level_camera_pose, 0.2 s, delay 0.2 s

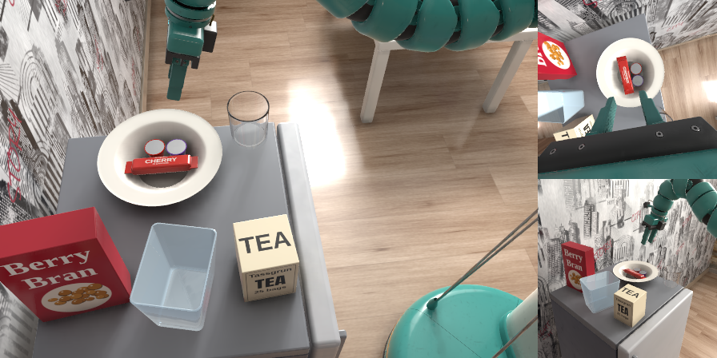R -149 552 589, -28 95 -10, -9 8 99, 41. Camera 1625, 0 81 58, 100 0 0
R463638397472595490491508599041

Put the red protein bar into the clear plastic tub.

R464646397464592487491511599041
